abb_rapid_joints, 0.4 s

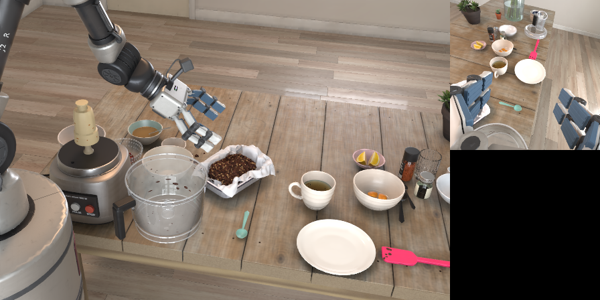R joints -19 24 131 -107 42 -24, 530 -5 1096, 66 -45 -60, -61 -79 -8, 110. Torso joints 141. Camera -37 -861 1731, 47 68 -56, 83 -55 3
MoveAbsJ [-18.6,24.2,131.3,-106.8,41.9,-24.2], vmax, fine, tool0;
g_MoveTo 109.5;
Set_torso [140.5];

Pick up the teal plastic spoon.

MoveAbsJ [-19.8,31.9,116.7,-76.4,43.3,-39.2], vmax, fine, tool0;
g_MoveTo 51.8;
